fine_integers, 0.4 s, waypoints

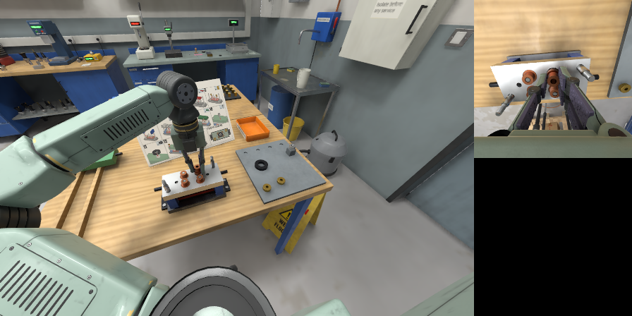R 624 -23 122, 0 -1 -100, -8 -100 1, 19. Base. Camera 234 -28 495, 69 -24 -68, -33 -94 0
62350,-2333,12194,31330,-1301,26,1939,0,0,0

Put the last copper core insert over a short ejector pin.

62359,-2336,10763,31329,-1301,34,1470,-1,1,1
